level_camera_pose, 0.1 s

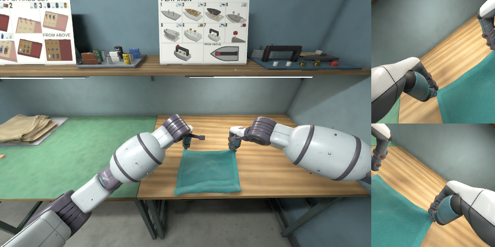R 249 546 514, 0 100 5, -7 -5 100, 0, tips 20 53 152, 30 63 155, 6 58 153. L 6 544 527, 1 100 5, -14 6 -99, 0, tips 19 -49 153, 30 -60 154, 6 -63 154. Base. Head 0 37. Camera 1402, 0 60 80, 100 0 0
R562636378500600505493495600000t500500500i500500500m500500500 L501636382501600505486506401000t500500500i500500500m500500500 B500500500 E500500

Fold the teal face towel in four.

Rt503519492i499484493m500496498 Lt503496499i500498500
